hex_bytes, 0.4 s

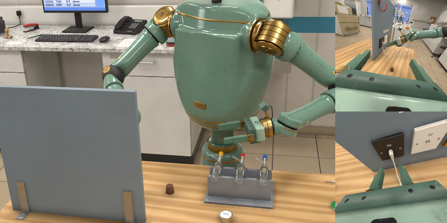R -207 790 1373, -17 56 -81, -98 2 22, 40. L 158 683 1397, -99 10 -4, -4 7 100, 110. Camera 1724, -2 39 92, 100 4 0

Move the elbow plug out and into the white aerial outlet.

83D7F08697FC7DC7EBA2E8008007FF801800800000
